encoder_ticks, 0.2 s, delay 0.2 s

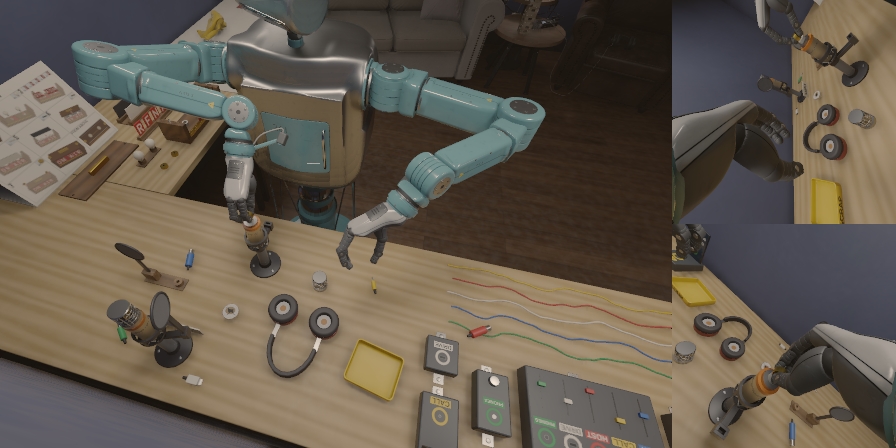R joints 121 19 -102 124 64 -82 107, 439 -11 237, 8 3 -100, 99 6 8, 3, tips 15 39 123, 19 57 125, 4 56 124. L joints 102 80 -91 123 90 -41 -25, 485 268 231, 39 2 -92, -44 88 -17, 42, tips 15 -18 125, 21 -75 126, 4 -76 125. Torso joints 284. Base. Camera 834 302 823, -58 -15 -80, -26 97 0
3420,2259,886,3457,2771,1114,3261,3,15,39,123,19,57,125,4,56,124,3207,2953,1016,3445,3071,1576,1766,42,15,-18,125,21,-75,126,4,-76,125,284,0,0,2048

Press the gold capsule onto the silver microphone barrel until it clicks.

3400,2254,868,3455,2750,1118,3269,0,20,74,105,20,34,113,4,45,119,3208,2950,1018,3440,3075,1574,1763,42,15,-18,125,21,-75,126,5,-76,125,283,0,0,2048
